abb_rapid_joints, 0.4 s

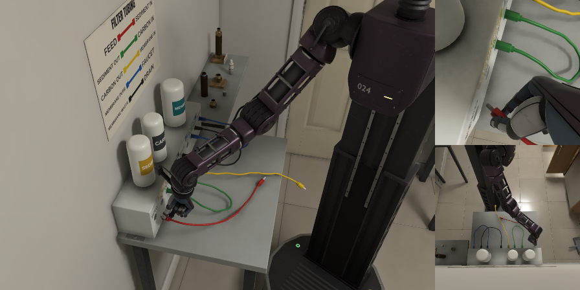R joints 29 19 -2 49 10 -73 169, 529 -361 898, 67 -9 -74, -74 -12 -66, 2, tips 21 29 104, 13 48 106, 5 38 52, -8 36 47, -18 35 42. Torso joints 898. Base. Camera 983 240 1851, -56 -50 -67, -66 75 0
MoveAbsJ [28.9,19.0,-2.0,49.2,10.1,-73.0,168.9], vmax, fine, tool0;
g_MoveTo 1.9;
Set_thumb [20.6,28.5,104.5];
Set_index [13.1,48.4,106.3];
Set_middle [5.5,37.6,52.4];
Set_ring [-8.4,36.5,46.9];
Set_little [-18.3,35.2,42.4];
Set_torso [898.1];
Set_base [0.0,0.0,0.0];

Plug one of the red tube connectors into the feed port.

MoveAbsJ [27.7,17.5,-8.6,51.9,5.3,-77.5,164.3], vmax, fine, tool0;
g_MoveTo 0.0;
Set_thumb [17.3,55.4,92.7];
Set_index [19.2,19.2,91.2];
Set_middle [5.5,37.7,52.3];
Set_ring [-8.6,35.9,46.5];
Set_little [-17.8,34.5,43.0];
Set_base [0.0,-0.1,0.0];
